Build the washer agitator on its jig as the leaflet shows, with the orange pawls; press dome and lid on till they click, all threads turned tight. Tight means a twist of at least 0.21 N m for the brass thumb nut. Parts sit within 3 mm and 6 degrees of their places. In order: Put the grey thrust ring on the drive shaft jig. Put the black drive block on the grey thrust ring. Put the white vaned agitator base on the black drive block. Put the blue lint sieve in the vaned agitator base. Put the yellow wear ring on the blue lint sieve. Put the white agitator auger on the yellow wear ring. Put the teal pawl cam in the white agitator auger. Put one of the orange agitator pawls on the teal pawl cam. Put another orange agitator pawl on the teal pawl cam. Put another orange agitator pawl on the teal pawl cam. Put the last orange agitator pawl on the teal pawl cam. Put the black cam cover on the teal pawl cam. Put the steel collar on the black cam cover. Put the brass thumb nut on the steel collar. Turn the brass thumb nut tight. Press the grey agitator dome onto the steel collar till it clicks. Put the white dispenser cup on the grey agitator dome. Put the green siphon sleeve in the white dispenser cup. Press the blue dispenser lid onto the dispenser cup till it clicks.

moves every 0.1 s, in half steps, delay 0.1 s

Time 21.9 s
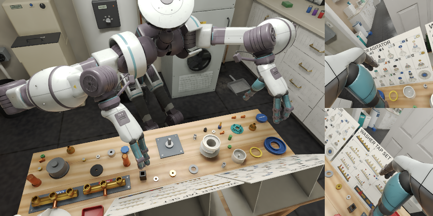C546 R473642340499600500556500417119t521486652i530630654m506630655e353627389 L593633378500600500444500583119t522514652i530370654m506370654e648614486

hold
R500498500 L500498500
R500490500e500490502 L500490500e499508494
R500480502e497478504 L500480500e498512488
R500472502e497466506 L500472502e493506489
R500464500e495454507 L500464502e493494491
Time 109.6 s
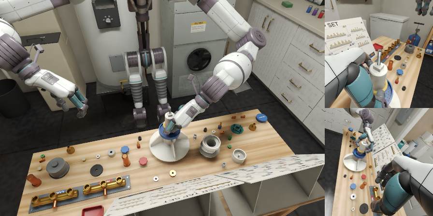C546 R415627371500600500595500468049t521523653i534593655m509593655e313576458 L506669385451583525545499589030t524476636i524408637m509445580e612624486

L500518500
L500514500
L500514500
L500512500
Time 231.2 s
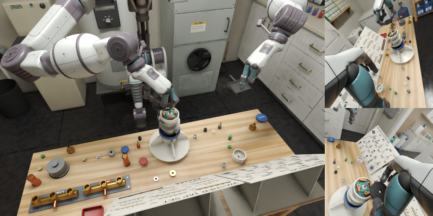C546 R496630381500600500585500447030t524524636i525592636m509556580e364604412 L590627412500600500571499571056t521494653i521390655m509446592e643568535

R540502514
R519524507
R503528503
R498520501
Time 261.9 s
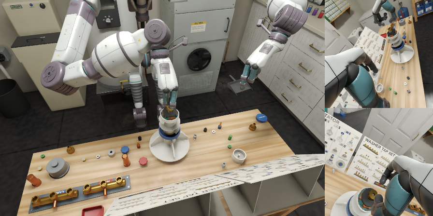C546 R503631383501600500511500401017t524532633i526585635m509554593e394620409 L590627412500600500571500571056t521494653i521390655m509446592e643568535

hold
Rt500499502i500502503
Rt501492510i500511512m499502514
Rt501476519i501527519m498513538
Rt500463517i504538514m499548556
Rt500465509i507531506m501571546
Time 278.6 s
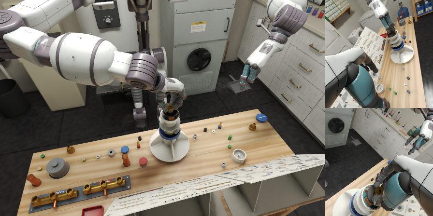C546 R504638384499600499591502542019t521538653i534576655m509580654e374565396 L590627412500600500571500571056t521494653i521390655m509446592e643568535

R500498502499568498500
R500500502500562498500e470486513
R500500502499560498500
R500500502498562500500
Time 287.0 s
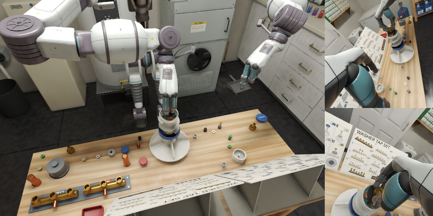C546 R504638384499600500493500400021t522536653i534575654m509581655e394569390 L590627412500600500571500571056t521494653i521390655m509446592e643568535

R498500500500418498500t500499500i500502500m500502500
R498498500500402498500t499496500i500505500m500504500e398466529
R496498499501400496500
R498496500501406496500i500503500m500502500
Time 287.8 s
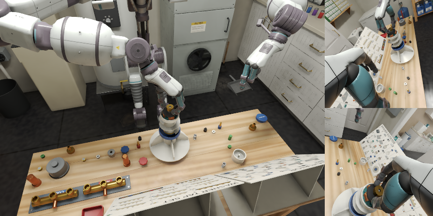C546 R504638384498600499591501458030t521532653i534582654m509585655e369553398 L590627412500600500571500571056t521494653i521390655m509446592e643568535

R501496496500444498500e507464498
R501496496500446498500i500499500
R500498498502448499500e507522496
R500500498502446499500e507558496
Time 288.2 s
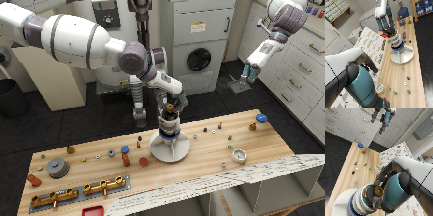C546 R504638384499600498600501494029t521533653i534581654m509584655e371549397 L590627412500600500571500571056t521494653i521390655m509446592e643568535

R500500498502438500500
R503498497500432500500
R504500499500428500500
R502502499502416500500e565534476
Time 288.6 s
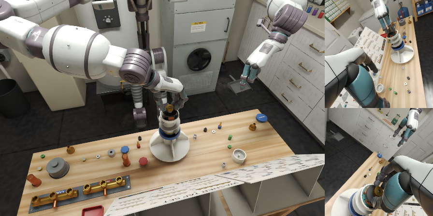C546 R504638384500600498593500538029t521533653i534581654m509584655e374560396 L590627412500600500571500571056t521494653i521390655m509446592e643568535

R502500499502402500500
R504500499501394502500e606514470
R504500499500390502500
R504500501499390504500t500499500i500502500e617492476
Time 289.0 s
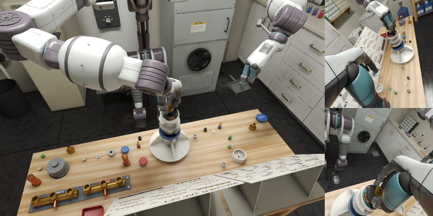C546 R504638384502600500548499588029t521533653i534581654m509584655e390566390 L590627412500600500571499571056t521494653i521390655m509446592e643568535

R503502503499394504500t500501500i499499500m500498500
R504498501497412503500t500504500i499496500m500495500e589484490
R502498500499436504500m500495500
R500498500499468504500t500504500i500496500m500495500
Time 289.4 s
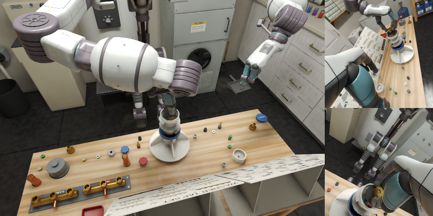C546 R505638384502600501475500597027t521534653i534580654m509582655e410565387 L590627412500600500571500571056t521494653i521390655m509446592e643568535

R498502500499494504500t500499500i500501500m500495500
R499502498498522501500t500502499i500499499m500499499
R500500498500548502500t501509498i499496499m500497498e465500502
R498500500500576500500t501515496i499493498m500495497
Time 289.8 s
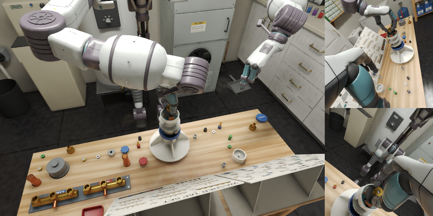C546 R505638384501600500473500596023t521535653i534578654m509578655e411565387 L590627412500600500571500571056t521494653i521390655m509446592e643568535

R498498500500598500500t502516496i499492498m500493497e407506513
R496498499500608498500
R496498499500610498500e387496525
R498498501501606496500
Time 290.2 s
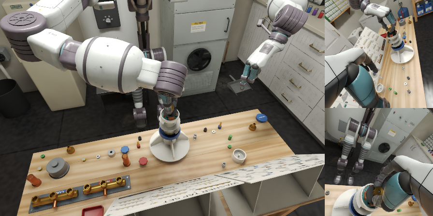C546 R504638383499600499542501591020t521537653i534577654m509578654e391565390 L590627412500600500571500571056t521494653i521390655m509446592e643568535

R498498501501602496500e400478530
R500498502501590496500
R500498502501576496500
R500498502501568496500e455462516
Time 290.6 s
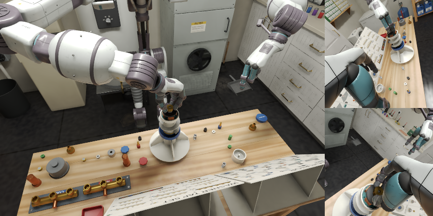C546 R504638384499600499587502549020t521537653i534577654m509578654e378561394 L590627412500600500571500571056t521494653i521390655m509446592e643568535

R500498500499564498500
R500498500499560498500
R500498502500558498500e481482510
R499500504500556500500
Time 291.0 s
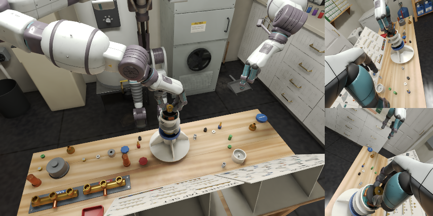C546 R504638384499600500600501498020t521537653i534577654m509578654e370552397 L590627412500600500571500571056t521494653i521390655m509446592e643568535

R500500502498558500500
R500500502498560500500
R500500502498562500500
R502500500498566500500
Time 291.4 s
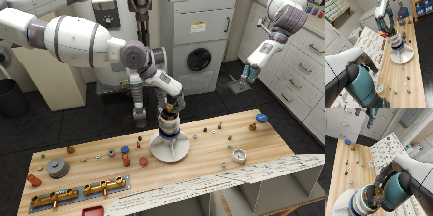C546 R504638384499600500592501461020t521537653i534577654m509578654e369554398 L590627412500600500571500571056t521494653i521390655m509446592e643568535

R502500500498576500500t504515496
R502500500500586500500e552534480
R502500500500596502500
R504502501497604503500e602530467
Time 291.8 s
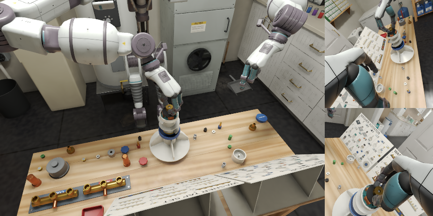C546 R504638384500600501559501419019t522537653i534577654m509578654e374562396 L590627412500600500571500571056t521494653i521390655m509446592e643568535

R504502501497592503500
R504500501497572503500
R502500500499544504500
R500500500
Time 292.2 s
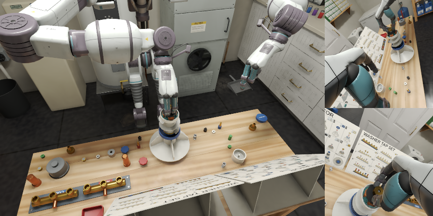C546 R504638384501600501497501400019t522537653i534577654m509578654e392569391 L590627412500600500571500571056t521494653i521390655m509446592e643568535

hold
hold
hold
Rt501513497m499495499
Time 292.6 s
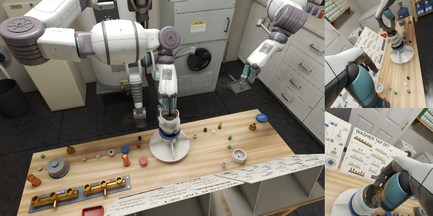C546 R504638384500600500490500401019t522537653i534577654m509578654e395570390 L590627412500600500571500571056t521494653i521390655m509446592e643568535

R500500500500494500500t501506498i499497499m500498499e494490501
R498500500500476500500t500499500i500501500m501500500e474484504
R498500501500456500500m500501500
R498500501500428498500m500501500e422476518
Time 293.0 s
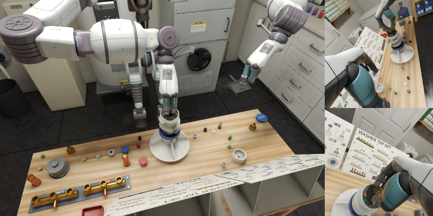C546 R504638384499600500502500400022t523536653i534579654m509578654e390567391 L590627412500600500571500571056t521494653i521390655m509446592e643568535

R498500500500404498500t499499500i500501500m500502500
R496498499501400496500t499498500i500502500m500503500e402468532
R496496499501404496500t499497500i500503500m500504500
R499498498501414496500t500497500e443464523
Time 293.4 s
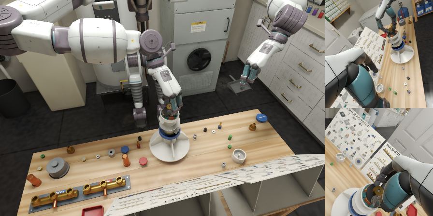C546 R504638384498600499563501422026t522534653i534581655m509581654e373560396 L590627412500600500571500571056t521494653i521390655m509446592e643568535

R500498498501428496500t500499500m500501500
R502498499503436497500e484456506
R500500498503440497500e500448502
R499496496503444497500
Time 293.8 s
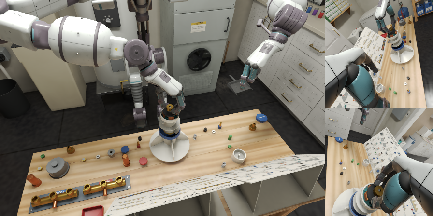C546 R504638385499600499594501465030t522533653i534583655m509583654e370551398 L590627412500600500571500571056t521494653i521390655m509446592e643568535

R499496496500446498500
R501500496500446498500
R503500497502446499500e508548494
R502498499502442500500
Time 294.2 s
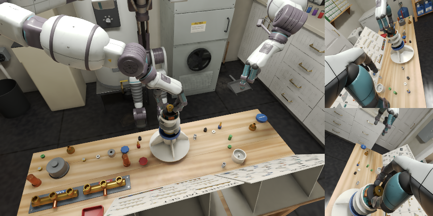C546 R504638384500600499600500505029t522533653i534583655m509583654e371552397 L590627412500600500571500571056t521494653i521390655m509446592e643568535

R500500500502436500500i500501500m500501500
R502496499500432500500
R502500499500420500500
R502502499502406500500t500499500e583532472
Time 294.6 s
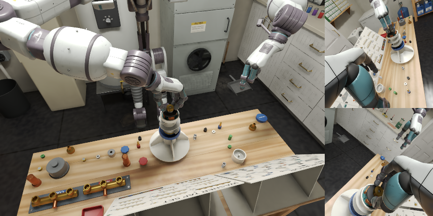C546 R504638384501600499590500544030t522533653i534583655m509583654e375560395 L590627412500600500571500571056t521494653i521390655m509446592e643568535

R502502499501396502500
R505500497500392502500t499499500e614506472
R504500499500390502500m500501500
R504500501499390504500e616490480
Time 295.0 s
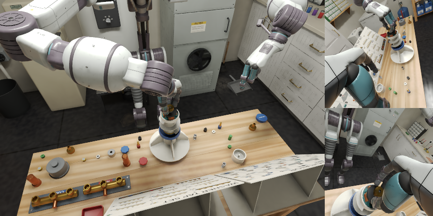C546 R504638383502600500527499596031t522532653i534584655m509584654e399566389 L590627412500600500571500571056t521494653i521390655m509446592e643568535

R501502502499404506500t500503500i499496500m500497500
R502498500497426505500t500504500i499495500m500496500e574484491
R502498499497456503500t500504500i500495500m500496500
Rt500504500i500495500m500496500
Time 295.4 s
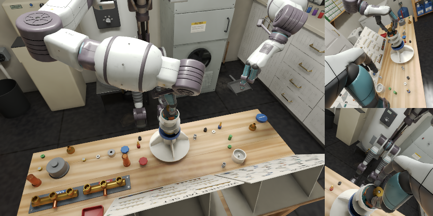C546 R505638384501600501465500594025t522534653i533580655m509581654e414564387 L590627412500600500571500571056t521494653i521390655m509446592e643568535

R498502500500512502500t500499500i500499500m500496500
R498500500500538502500t500499500i500499500m500501500
R496502499500566502500t501506499i499497499m500499499e445506505
R498500500500590500500t501513497i499494498m500496498
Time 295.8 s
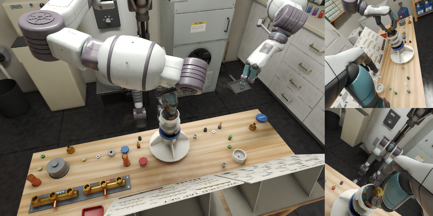C546 R504638384500600500480500598024t521534653i534578655m509579654e409565387 L590627412500600500571500571056t521494653i521390655m509446592e643568535

R499498498500604498500t501517496i499492498m499493498e397504517
R496498499500610498500t501515496
R496496501500610498500t502515496i499491497m499492497e387490526
R498498501501606496500m500492497
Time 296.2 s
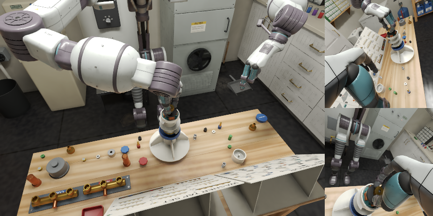C546 R504638383499600499544501590020t521537653i534577655m509579654e393565390 L590627412500600500571500571056t521494653i521390655m509446592e643568535

R500496500501596496500e409472528
R500496502501582496500i498492498
R500496502499570496500
R500498500499566496500e463456516
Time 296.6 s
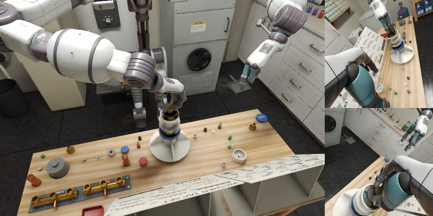C546 R504638384498600500592501540019t521537653i534576654m509578654e376560395 L590627412500600500571500571056t521494653i521390655m509446592e643568535

R500498500499562498500
R500498502500558498500e481470510
R499498504500556498500e482496508
R500498502498556500500
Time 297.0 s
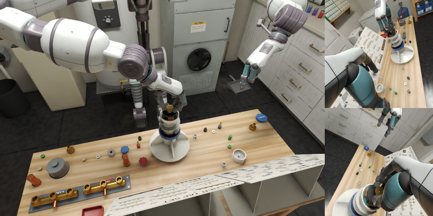C546 R504638384500600501600500490020t521537653i533576655m509578654e370552398 L590627412500600500571500571056t521494653i521390655m509446592e643568535

R500498502498558500500
R500498500498562500500
R500500500498564500500
R502500500498572501500
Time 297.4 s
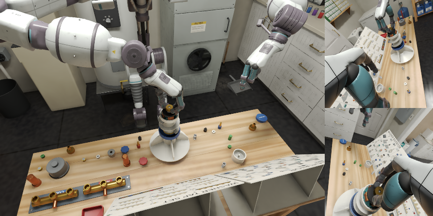C546 R504638384500600501589500454020t521537653i533576655m509578654e369555398 L590627412500600500571500571056t521494653i521390655m509446592e643568535

R502500500498582501500e548532481
R504500501498592501500
R504500501500602502500e596530467
R504500501500598502500
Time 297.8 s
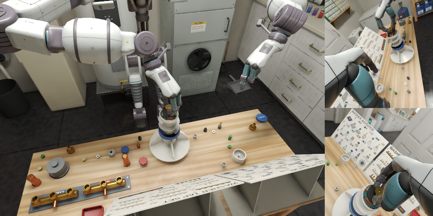C546 R504638384500600501548500412020t521537653i533576655m509578654e377563395 L590627412500600500571500571056t521494653i521390655m509446592e643568535

R502500500497578503500
R502500500497552503500e567514485
R500498500499526504500
R498500500499508504500
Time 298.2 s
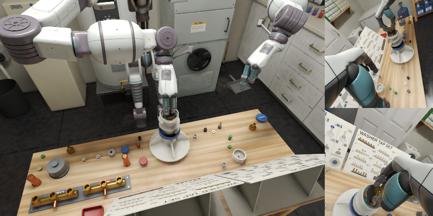C546 R504638384501600500491500400020t521537653i533576655m509578654e394569390 L590627412500600500571500571056t521494653i521390655m509446592e643568535

Rt501511497i499494498m500495498
hold
hold
hold
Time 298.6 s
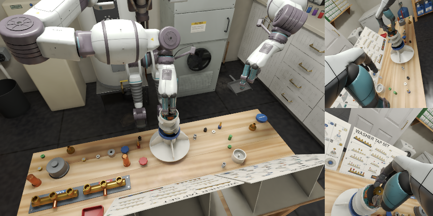C546 R504638384500600500489500401020t521537653i534576654m509578654e395569390 L590627412500600500571500571056t521494653i521390655m509446592e643568535

R502498500500498500500t501506499i500497499m500497499
R502498500500492500500t500501500i500499500m500499500
R500498500500476500500t500499500i500501500m500501500
R498498500500456500500
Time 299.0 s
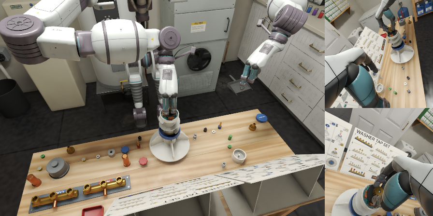C546 R505638384499600500494500400021t522536653i534577655m509579654e393568390 L590627412500600500571500571056t521494653i521390655m509446592e643568535

R498500501500428498500t499499500i500501500m500502500e421474520
R498500501500404498500i500501500
R496498501500398498500t499496500i499503500m500504500e404466533
R496498499501404496500i499504500
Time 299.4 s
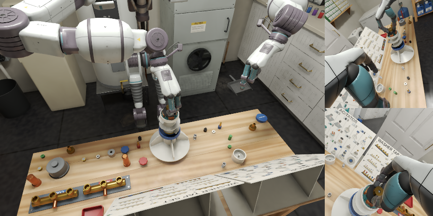C546 R504638384498600499549500413025t521534653i534579655m509581654e377562395 L590627412500600500571500571056t521494653i521390655m509446592e643568535

R499498498501416496500t500498500m500502500e443464523
R500500498503428497500
R500498498503436497500e484454506
R500498498503440497500i500499500e498446501
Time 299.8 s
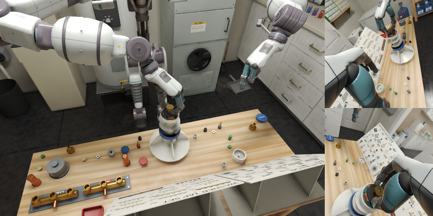C546 R504638384498600499589501455031t521532653i533583655m509583654e370553398 L590627412500600500571500571056t521494653i521390655m509446592e643568535

R499498498501444496500i501501500
R501496496500446498500
R500500498502448499500m500501500
R501498496502448499500e505544495
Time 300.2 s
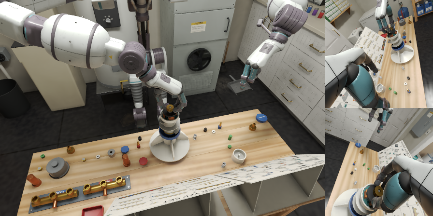C546 R504638384500600499600500495031t521532653i534584655m509583654e371548397 L590627412500600500571500571056t521494653i521390655m509446592e643568535

R501500496502442500500
R500502500502436500500
R502498499500432498500
R502500499500422500500
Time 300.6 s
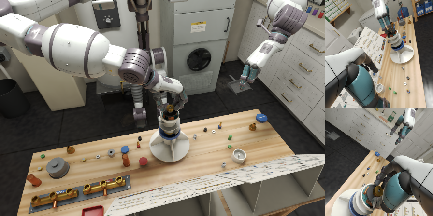C546 R504638384501600499593500538032t521532653i534584655m509584654e375560395 L590627412500600500571500571056t521494653i521390655m509446592e643568535

R504502501501408502500e581532472
R504502501501396502500
R504502499500392502500e612508471
R504500499500390502500
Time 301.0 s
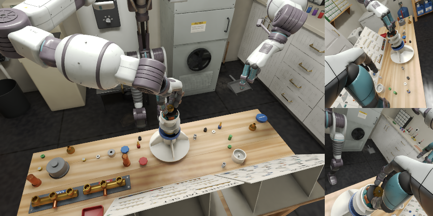C546 R504638384501600500556499583032t521532653i534584655m509584654e388565391 L590627412500600500571499571056t521494653i521390655m509446592e643568535

R504498501499390504500e618488481
R503502503499402504500t500504500i500495500m500497501
R504500501499422504500t500506500i500494500m500496501e578484492
R502500500499452504500i500493500m500495500
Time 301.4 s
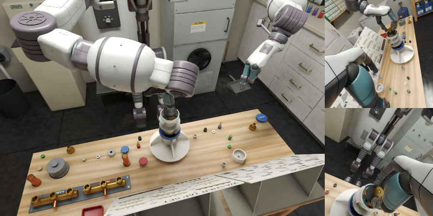C546 R505638384502600501475500597028t521534653i534582655m509583655e412564387 L590627412500600500571500571056t521494653i521390655m509446592e643568535

Rt501500500i500493500m500494500
R498500500497508503500i499499499m500494499
R498500500500534502500t500505499i499497499m500499499
R498500500500562500500t501513497i499496498m500498498e448508504
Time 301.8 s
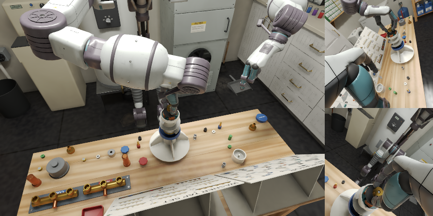C546 R505638384500600501465500594023t521533654i534577655m509578655e414563387 L590627412500600500571500571056t521494653i521390655m509446592e643568535

R498500500500588500500t502520495i499492498m500495497
R496500499500604500500i499491497m500493497e400506515
R496500499502610499500m499492497
R496498499501610496500e387494526
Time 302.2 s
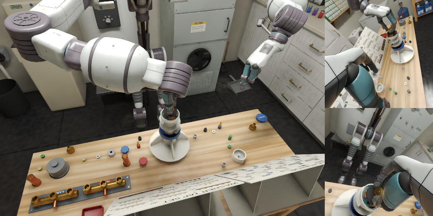C546 R504638384499600500532501595020t520537653i534577655m509579654e394565389 L590627412500600500571500571056t521494653i521390655m509446592e643568535

R498498501501606496500i498492498
R500498502501598496500e407472529
R500498502501584496500
R500498500499572496500
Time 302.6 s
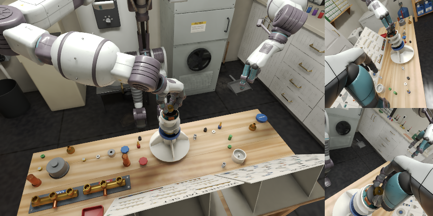C546 R504638384499600500588501548020t519537653i534577655m508578654e376559395 L590627412500600500571500571056t521494653i521390655m509446592e643568535

R500500502499566498500e461458515
R498500501499560498500
R498500501499556498500
R500500502500554498500t505516495i498491497e484486506
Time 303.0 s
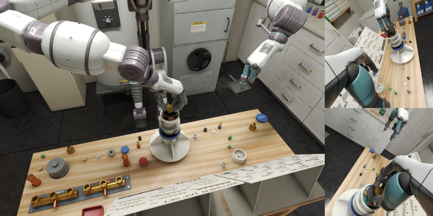C546 R504638384499600500600501503020t519537653i534577655m508578654e371551397 L590627412500600500571500571056t521494653i521390655m509446592e643568535

R500500502500554500500
R500500502500558500500
R500500500498560500500
R500500500498560500500
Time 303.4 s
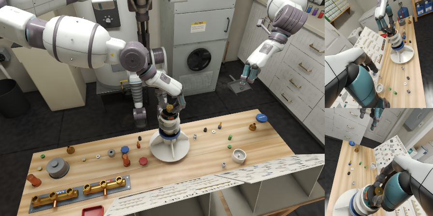C546 R504638384500600501593500462020t520537653i534577655m508578654e369554398 L590627412500600500571500571056t521494653i521390655m509446592e643568535

R500500500498568501500
R502500500498580501500e539536485
R504502501498590501500
R504502501500600502500e587532469
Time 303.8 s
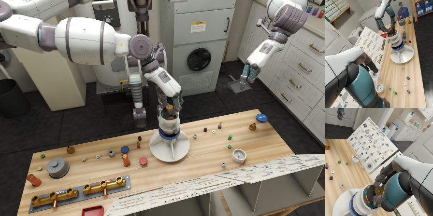C546 R504638384500600501567500426020t520537653i534577655m508578654e372560396 L590627412500600500571500571056t521494653i521390655m509446592e643568535

R502502500499602504500
R502500500497584503500e595524473
R501500502497560503500
R500500502499532504500
